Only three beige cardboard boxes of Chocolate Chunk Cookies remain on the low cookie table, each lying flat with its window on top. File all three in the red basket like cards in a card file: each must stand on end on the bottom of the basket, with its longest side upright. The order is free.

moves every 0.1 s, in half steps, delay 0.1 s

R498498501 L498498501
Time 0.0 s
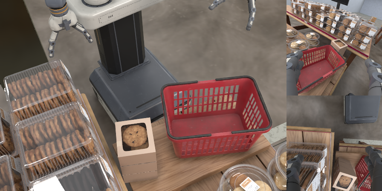C550 R422699477500600500586500551126t500425646i512574647m488574647e425648499 L566689493443539428418481555126t500575645i512426647m488426647e583668554

R501498502499502498500 L499500498501500502500
R505498503496506498500 L495502494504500505500
R511498504496514498500 L490508485509502508500
R517498504497522497500 L484514474516502513500
R523498502501530494500 L479520465521502519500
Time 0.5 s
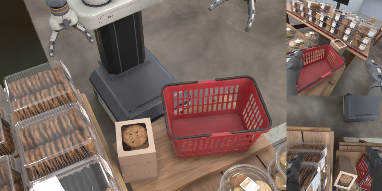C550 R423699477501600498588500547126t500425646i512574647m488574647e425648500 L565690492441540430419477554126t500575645i512426647m488426647e583668552

R527500501501536492500 L474524456526502522500
R528500500501540492500 L473526452528504524500
R529502497501540492500 L472528451529504525500
R527504495501540494500 L470528452529504525500
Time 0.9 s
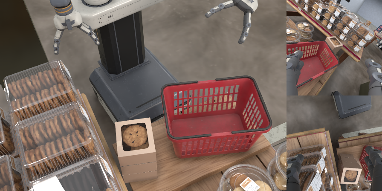C550 R428699477505600498597495525126t500425646i512574647m488574647e427648501 L560695483434542438425457550126t500575645i512426647m488426647e583671540

R528504493499540493500 L470528452529502525500
R526506491499540493500 L470528452529502525500
R525506489501540492500 L470526452529504525500
R527508488501540492500 L472528451528504524500
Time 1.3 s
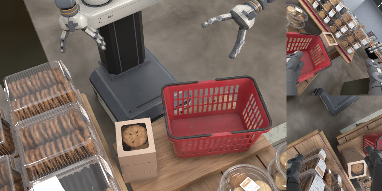C550 R435700475510599496599490494126t500425646i512574647m488574647e430650500 L553702473424541449437433539126t500575645i512426647m488426647e584678522

R525508487501540492500 L472528451528504524500
R524508485501540492500 L472528453529502525500
R523508484502540493500 L470528452529502525500
R523510484502540493500 L473526455525502524500
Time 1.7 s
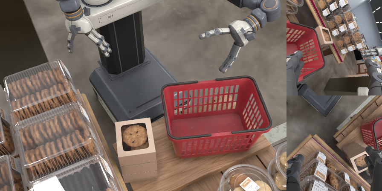C550 R439702472513599494594486470126t500425646i512574647m488574647e432651499 L548707464417537458450418527126t500575645i512426647m488426647e584683511

R523510481499540493500 L475522461522502520500
R523512481499540493500 L483516473517502514500
R523512481501540492500 L487510482512502511500
R522512479501540492500 L495504491
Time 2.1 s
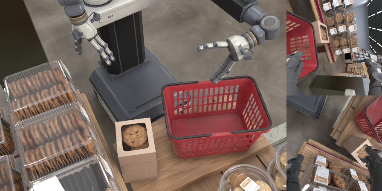C550 R445705468516598491579482442126t500425646i512574647m488574647e435654496 L542712455411531465463408513126t500575645i512426647m488426647e584692498

R520512478501540492500 L497500497503500503500
R520514478501540492500
R520514478501538492500
R520514478499538490500
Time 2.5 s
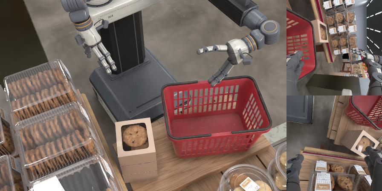C550 R449708463518598488562479424126t500425646i512574647m488574647e437656494 L542713454411529466465407511126t500575645i512426647m488426647e584692497

R520514478499540490500
R519516476499540490500
R521516475499540490500
R521516475499538490500
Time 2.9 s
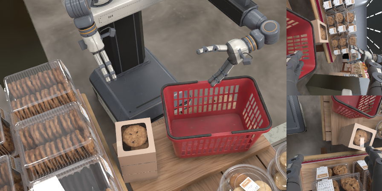C550 R453711458520596483537476410126t500425646i512574647m488574647e439659493 L542713454411529466465407511126t500575645i512426647m488426647e584692497

R519516473501538489500
R518516475501540489500
R518518475501540489500
R518518475498540488500
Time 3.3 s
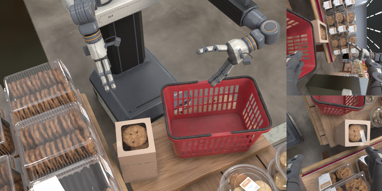C550 R457716452522595477506475403126t500425646i512574647m488574647e442664489 L542713454411529466465407511126t500575645i512426647m488426647e584692497

R518518472498538488500
R518518472498538488500
R518518472500538487500
R518520472500538487500
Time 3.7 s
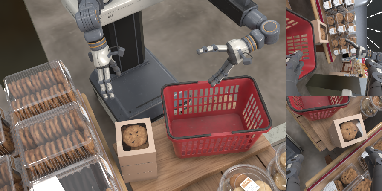C550 R461720446522593471478476405126t500425646i512574647m488574647e445668487 L542713454411529466465407511126t500575645i512426647m488426647e584692497

R518522472500538487500
R518520472498538488500
R517522473498540488500
R515522472498540486500
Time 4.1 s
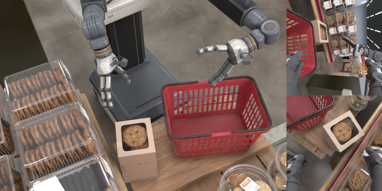C550 R465724440522591466455479413126t500425646i512574647m488574647e447671485 L542713454411529466465407511126t500575645i512426647m488426647e584692497

R517522473498538486500
R517522473498538486500
R517524473498538488500
R515524472498538488500
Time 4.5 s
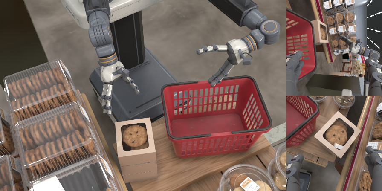C550 R468729434520589460432484429126t500425646i512574647m488574647e451676483 L542713454411529466465407511126t500575645i512426647m488426647e584692497

R515524472498538488500
R517524473498540486500
R515524472497540487500
R512516480498530491500
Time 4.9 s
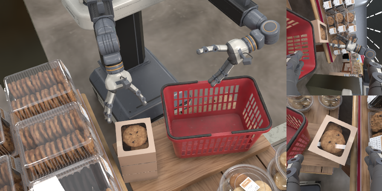C550 R471734428516588455414490450126t500425646i512574647m488574647e456681480 L542713454411529466465407511126t500575645i512426647m488426647e584692497

R505506491499514496500
hold
hold
hold
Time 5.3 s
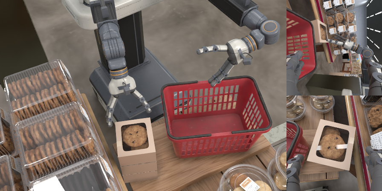C550 R472737425514587452408493462126t500425646i512574647m488574647e458684478 L542713454411529466465407511126t500575645i512426647m488426647e584692497

hold
L500496503
R498494504 L498494504
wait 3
R507508489499514496500 L501498502
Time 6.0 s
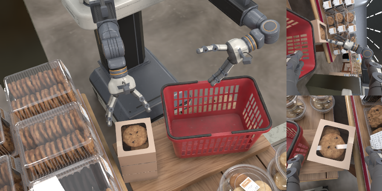C550 R472737425514587452408493462126t500425646i512574647m488574647e458683479 L542713455411529466465407511126t500575645i512426647m488426647e584692498

R513518478498530491500 L501500502
R517522473498536491500
R513518478498530491500 L501498502
R508510485498522494500
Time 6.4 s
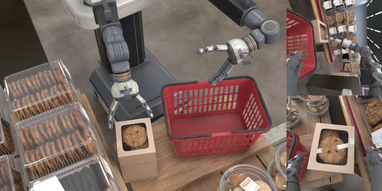C550 R475740421509586449402498479126t500425646i512574647m488574647e463687475 L542713455411529466465407511126t500575645i512426647m488426647e584692498

R505506491497514497500
R503500497499506498500
hold
hold
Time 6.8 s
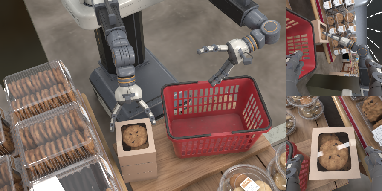C550 R476742419506585448401500488126t500425646i512574647m488574647e465688474 L542713455411529466465407511126t500575645i512426647m488426647e584692498

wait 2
Rt500495498i500505498m500505498
Rt500486491i500515492m500515492
Rt500478485i500523486m500523486
Rt500479483i500523484m500523484
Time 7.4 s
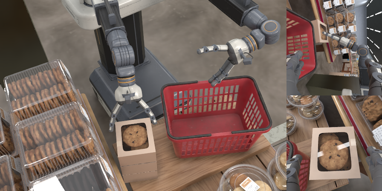C550 R476742419506585448401500487126t500420643i512579644m488579644e465688475 L542713455411529466465407511126t500575645i512426647m488426647e584692498

Rt500485487i500516488m500516488
Rt500493493
hold
hold
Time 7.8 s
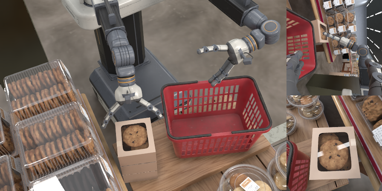C550 R476742419506585448401500487126t500399626i512601629m488601629e465688475 L542713455411529466465407511126t500575645i512426647m488426647e584692498

R500504500t500504504i500495503m500495503
R500510497500502500500t500505505i500494504m500494504
R499522493i500494503m500494503
R501530489t500506505i500494503m500494503
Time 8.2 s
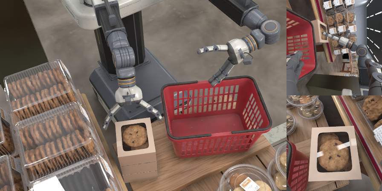C550 R476743418506585448401500488126t500402629i512597632m488597632e465689474 L542713455411529466465407511126t500575645i512426647m488426647e584692498

R501538489t500502501i500499500m500499500
R501538489t500506504i500497502m500497502
R501532492t500504503i500496503m500496503
R502522493t500510508i500488509m500488509
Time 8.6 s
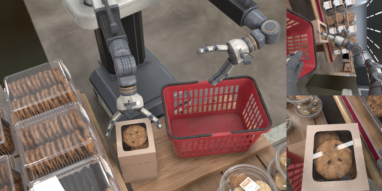C550 R476752416506585448401500488126t500408634i512591635m488591635e465697471 L542713455411529466465407511126t500575645i512426647m488426647e584692497

R500510497t500510508i500488509m500488509
R500502500t500511508i500487508m500487508
Rt500512507i500486506m500486506
Rt500512504i500486503m500486503
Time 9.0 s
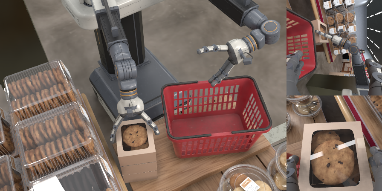C550 R476754415506585448401500488126t500419642i512579644m488579644e465698470 L542713455411529466465407511126t500575645i512426647m488426647e584692497

R500498503t500510502
Rt500501500i500496501m500497501
Rt500505502i500492503m500492503
Rt500514505i500485505m500485505
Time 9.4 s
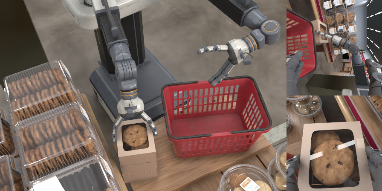C550 R476754415506585448401500488126t500424644i512570646m488571646e466699470 L542713455411529466465407511126t500575645i512426647m488426647e584692497

Rt500521506i500481505m500481505
Ri500483504m500483504
Rt500526507i500480502m500480502
hold
hold
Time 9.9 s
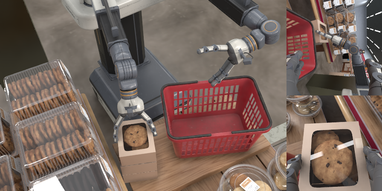C550 R476754415506585448401500488122t500427645i512566647m488566647e466698470 L542713455411529466465407511126t500575645i512426647m488426647e584692497

R498492501t500524506 L498498501499498498500t500492500i500509500m500509500
R498484501 Lt500491502i500503501m500503501
R500466503 L498500501t500487504i500510503m500510503
R499444506 Lt500498499i500504499m500504499
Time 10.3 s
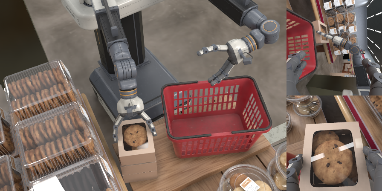C550 R476752415506585448401500488120t500428646i512565647m488566647e465697470 L542713454411530465464407511117t500566647i512431648m488431648e584692498

R501420510 Li500502499m500502499
R500408516499498498500 Li500500498m500500498
R507412520496490498500 Lt500499499i500502499m500502499
R512426527495484497500 Lt500495502i500504501m500504501
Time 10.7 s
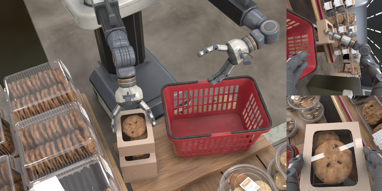C550 R477736417508585447401500486120t500429646i512565647m488565647e465684473 L542713454411530465464407511113t500566646i512436647m488436647e584692498

R524448535493476495500 Lt500481502i500514502m500514502
R529462541491468492500 Lt500496501i500503501m500503501
R534476544491464492500 Lt500491501i500508501m500508501
R536478543489462491500 Lt500509498i500494498m500494498
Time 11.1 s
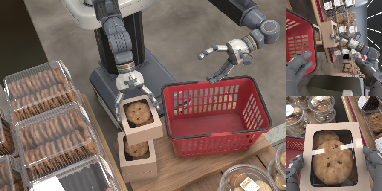C550 R482729424520582446405503469120t500429646i512565647m488565647e463680479 L542713454411530465464407511095t500556648i512444648m488444648e584692498

R537480545489462491500
R536480543489462491500
R536480543489462491500
R537480545489462491500
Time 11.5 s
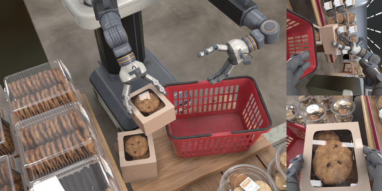C550 R490725432539576448416505445119t500429647i512565647m488565647e460680487 L542713454411530465464407511107t500563646i512439647m488439647e584692498

R536480546489462491500 Li500499500m500499500
R537482545489462491500
R536482543489462491500
R536480543488462492500
